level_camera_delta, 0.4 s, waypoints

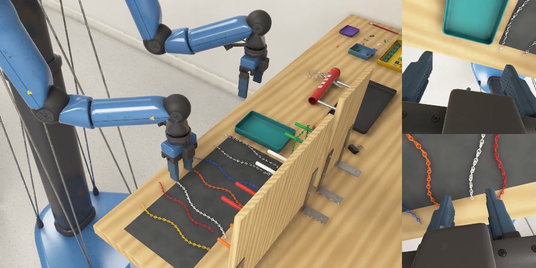R -31 882 830, 5 100 -5, -67 0 -74, 45. L 185 779 1120, 0 100 0, -54 0 -84, 94. Camera 1797, 2 66 75, 100 -3 0

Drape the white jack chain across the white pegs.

R507551486503524503500 L500500500
